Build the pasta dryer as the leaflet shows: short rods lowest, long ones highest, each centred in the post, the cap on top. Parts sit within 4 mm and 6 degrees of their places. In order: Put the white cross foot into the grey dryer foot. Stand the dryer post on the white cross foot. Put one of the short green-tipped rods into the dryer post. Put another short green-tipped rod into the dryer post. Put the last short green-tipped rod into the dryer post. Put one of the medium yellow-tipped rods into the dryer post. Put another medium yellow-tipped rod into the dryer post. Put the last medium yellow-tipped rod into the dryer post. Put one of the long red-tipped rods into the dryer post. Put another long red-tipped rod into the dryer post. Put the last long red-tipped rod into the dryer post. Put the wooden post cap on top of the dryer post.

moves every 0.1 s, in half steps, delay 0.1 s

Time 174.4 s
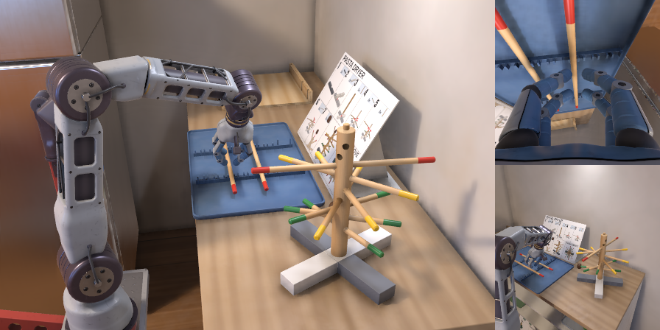C529 R480665559482590540402487487014t519485646i518514646m482514646r482485646e412588488

R494512546
R493514560
R491516567
R491520567500500500500
R493524558
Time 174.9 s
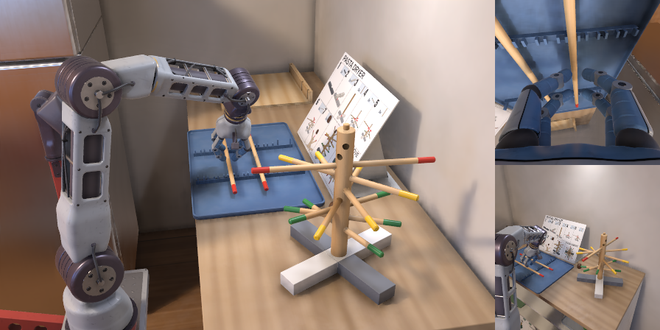C529 R478668572482590540402487487014t519485646i518514646m482514646r482485646e416589494

R496526545
R496526527
R497526513
R500516503
hold
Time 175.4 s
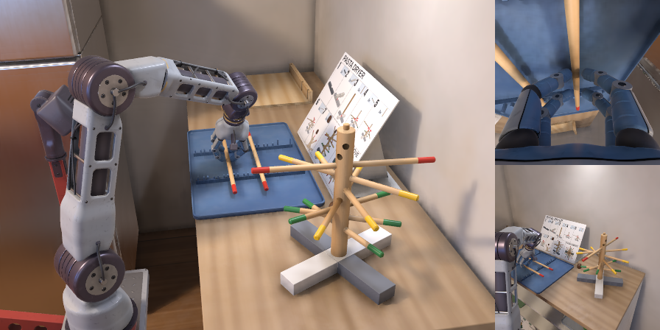C529 R477675582482590540402486487014t519485646i518514646m482514646r482485646e420590499

hold
hold
R500502500t500503500i500497500m500497500r500502500
Rt500504500i500495500m500496500r500504500
Rm500496500
R498500501t500499500i500500499m500495500r500504500
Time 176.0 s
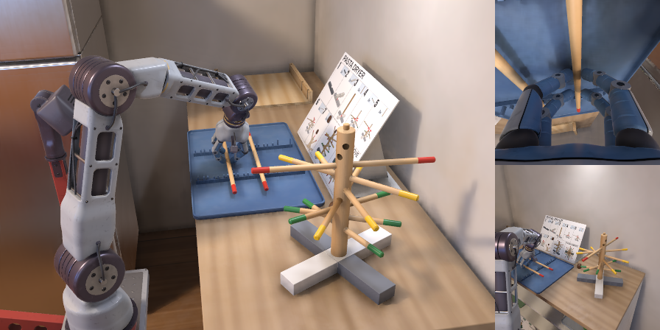C529 R477676583482590540402486487010t519487646i518513647m482512646r482487646e421591500

Ri500501499m500495500r500504500
Rr500504501
Rm500495500r500504500
Rr500505500
Rt500504499i500495499m500495498r500505498
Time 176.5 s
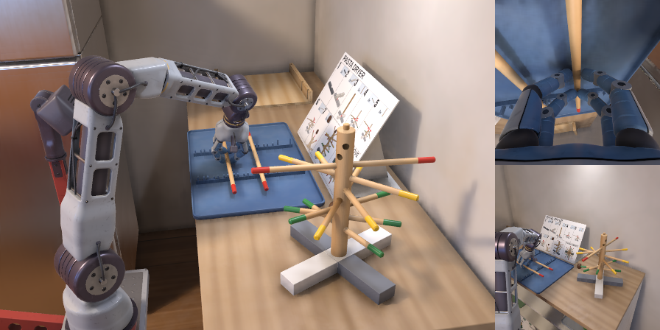C529 R477676583482590540402486487012t519486646i518513646m482506647r482492647e421591500

Rt500511496i500485494m500486492r500515492
R500494500t500502500i500498500m500498499r500503499
R500466500t500504498i500494497m500491496r500509496
R500440500t500510496i500486494m500482492r500517492
R500454500t500516492i500478489m500475486r500525486
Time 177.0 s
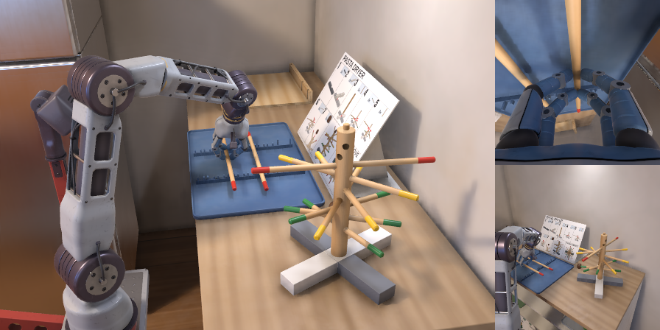C529 R477671583482590540402486487008t519487646i518511646m482506646r482494647e420590499

R500484500
Rm500476486r500525486
Rt500515493
R502498499
R502486496
R502474490500504500500
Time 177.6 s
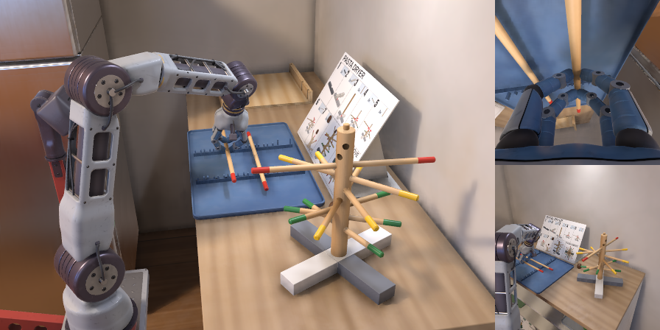C529 R477667582482590540402486487006t519489646i518510645m482504646r482494646e419590498

R503460466501512494500
R504452439500520487500
R507442411500528482500
R510442396498534478500
R509442389496536480500
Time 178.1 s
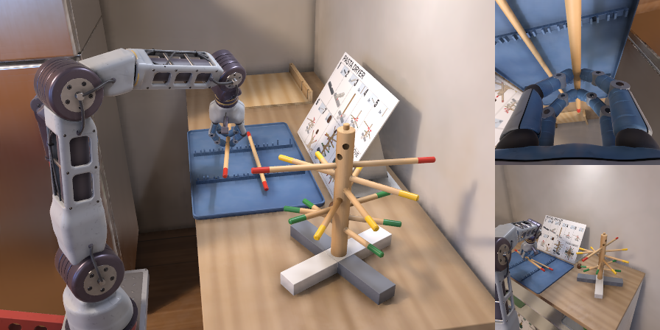C529 R479655567499591542400497504006t519489646i518510645m482504646r482494646e407587487

R509444386495536481500
R511444385495536481500
R511442385494536484500
R509444386493536488500
R509444386493534488500
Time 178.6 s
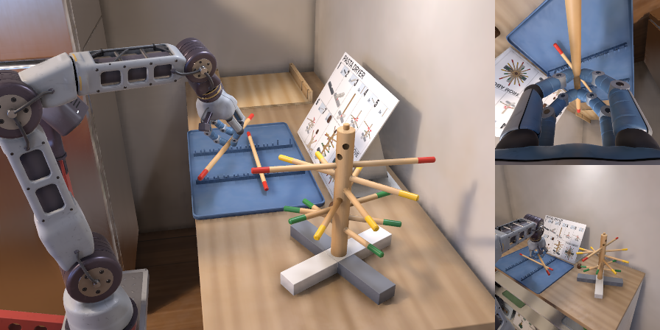C529 R482639536527590534408513537006t519489646i518510645m482504646r482494646e384588473

R512444386494534492500
R514444385495534494500
R511444385495534497500
R511444385497534500500
R512444383498534501500
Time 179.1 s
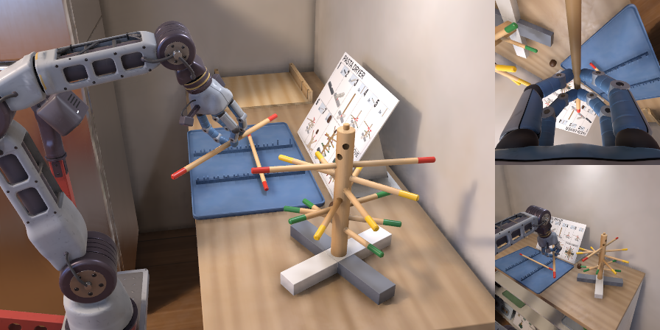C529 R485624505541589520425520563006t519489646i518510645m482504646r482494646e370591475

R512444383500532503500
R512446383503530503500
R516450381505528506500
R517458377508522509500
R520470374510516510500
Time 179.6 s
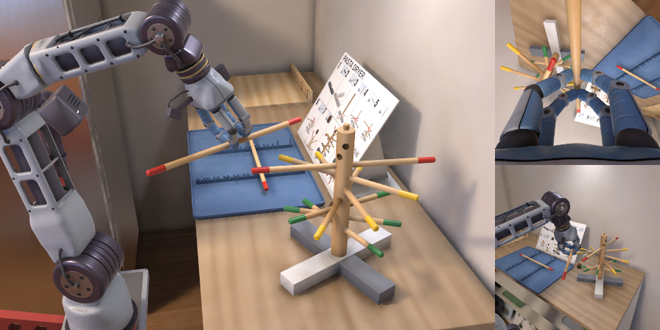C529 R488610473542590512444515582006t519489646i518510645m482504646r482494646e376590486

R526488372513506513500
R532506372517494514500
R537522376518484516500
R539532387516480516500
R539534416514480514500
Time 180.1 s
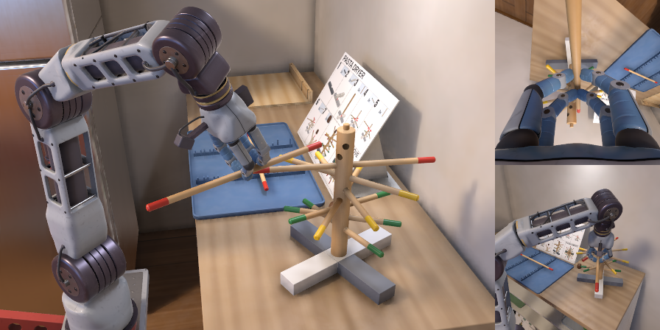C529 R495610440530592527441496581006t519489646i518510645m482504646r482494646e404587478

R537528444512482511500
R536518478506488508500
R532508504503494503500
R520502512
R508502506
